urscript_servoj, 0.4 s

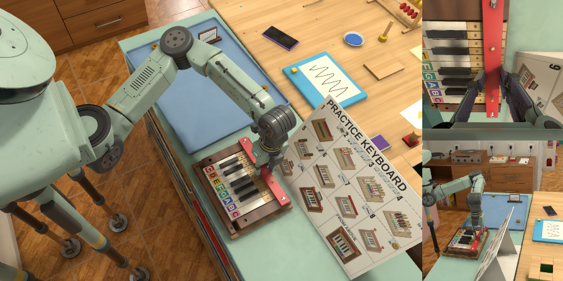R joints -29 105 85 108 -106 -91 10, 645 -209 73, 0 0 -100, 100 1 0, 29. Torso joints 532. Base. Camera 293 -545 1012, 23 45 -86, 89 -46 0
servoj([-0.5063, 1.8316, 1.4784, 1.8787, -1.8509, -1.5809, 0.1781])
rq_move(193)
set_torso([0.532])
set_base([0.000, 0.000, 0.0000])

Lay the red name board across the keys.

servoj([-0.5062, 1.8244, 1.4852, 1.8822, -1.8420, -1.5755, 0.1757])
rq_move(255)
